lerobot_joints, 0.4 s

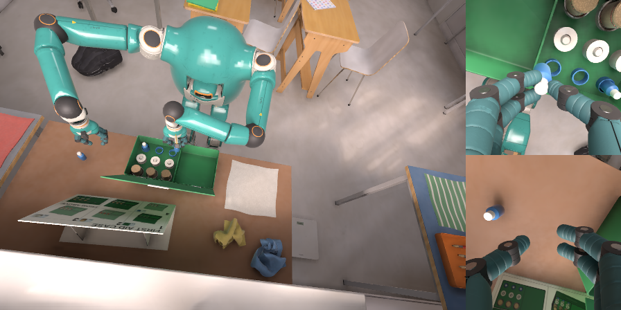R joints 86 99 -67 110 97 -78 -81, 451 -402 144, -1 -1 -100, -41 91 0, 30, tips 0 -24 146, 12 23 146, -12 23 146. L joints 107 25 -65 100 -97 99 22, 404 -76 165, 1 -1 -100, 27 -96 1, 5, tips 0 12 145, 12 -10 146, -12 -10 146. Torso joints 390. Base. Camera 844 65 1028, -45 12 -89, -11 98 18
{"right_j1.pos": 86.3, "right_j2.pos": 98.5, "right_j3.pos": -67.5, "right_j4.pos": 109.9, "right_j5.pos": 97.1, "right_j6.pos": -78.0, "right_j7.pos": -81.1, "right_grip.pos": 23, "right_thumb_x.pos": 0.0, "right_thumb_y.pos": -23.8, "right_thumb_z.pos": 145.6, "right_index_x.pos": 11.5, "right_index_y.pos": 22.8, "right_index_z.pos": 146.3, "right_middle_x.pos": -11.5, "right_middle_y.pos": 23.0, "right_middle_z.pos": 146.3, "left_j1.pos": 106.7, "left_j2.pos": 25.1, "left_j3.pos": -64.8, "left_j4.pos": 100.3, "left_j5.pos": -96.6, "left_j6.pos": 99.2, "left_j7.pos": 22.2, "left_grip.pos": 4, "left_thumb_x.pos": 0.0, "left_thumb_y.pos": 12.3, "left_thumb_z.pos": 144.6, "left_index_x.pos": 11.5, "left_index_y.pos": -9.7, "left_index_z.pos": 146.1, "left_middle_x.pos": -11.5, "left_middle_y.pos": -9.7, "left_middle_z.pos": 146.3, "t1.pos": 389.8, "forward.pos": 0.0, "left.pos": 0.0, "turn_left.pos": 0.0}

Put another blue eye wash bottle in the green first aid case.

{"right_j1.pos": 82.9, "right_j2.pos": 98.7, "right_j3.pos": -67.7, "right_j4.pos": 96.5, "right_j5.pos": 98.8, "right_j6.pos": -76.6, "right_j7.pos": -95.3, "right_grip.pos": 24, "right_thumb_x.pos": 0.0, "right_thumb_y.pos": -23.9, "right_thumb_z.pos": 145.6, "right_index_x.pos": 11.5, "right_index_y.pos": 22.9, "right_index_z.pos": 146.3, "right_middle_x.pos": -11.5, "right_middle_y.pos": 23.4, "right_middle_z.pos": 146.3, "left_j1.pos": 105.5, "left_j2.pos": 20.8, "left_j3.pos": -67.5, "left_j4.pos": 97.3, "left_j5.pos": -99.6, "left_j6.pos": 96.6, "left_j7.pos": 22.3, "left_grip.pos": 0, "left_thumb_x.pos": 0.0, "left_thumb_y.pos": 5.0, "left_thumb_z.pos": 141.8, "left_index_x.pos": 11.5, "left_index_y.pos": -3.8, "left_index_z.pos": 144.0, "left_middle_x.pos": -11.5, "left_middle_y.pos": -3.0, "left_middle_z.pos": 143.4, "t1.pos": 389.8, "forward.pos": 0.2, "left.pos": 0.0, "turn_left.pos": 0.0}
